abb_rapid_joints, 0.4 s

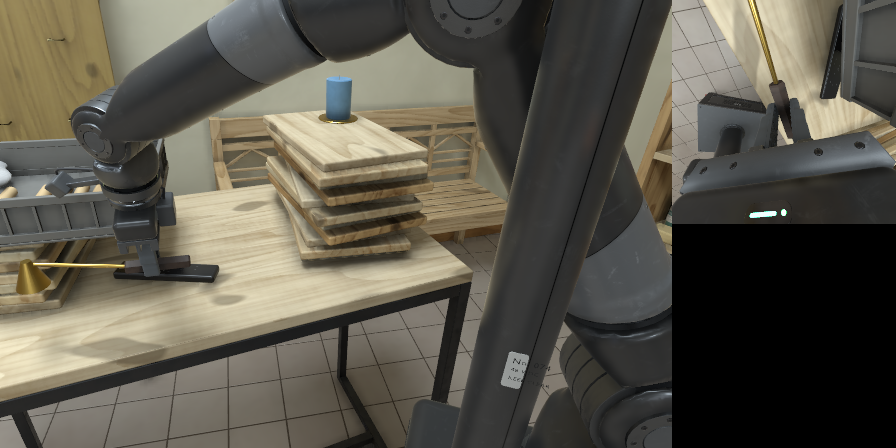R joints -100 26 -13 92 -8 54 149, 89 620 995, 20 14 -97, 81 54 25, 19. Camera -355 208 1351, 85 25 -46, 30 -95 3
MoveAbsJ [-100.0,25.9,-12.6,92.3,-7.5,54.1,149.3], vmax, fine, tool0;
g_MoveTo 18.7;

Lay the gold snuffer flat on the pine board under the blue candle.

MoveAbsJ [-97.5,15.3,-13.6,96.4,-8.5,59.9,144.7], vmax, fine, tool0;
g_MoveTo 0.1;
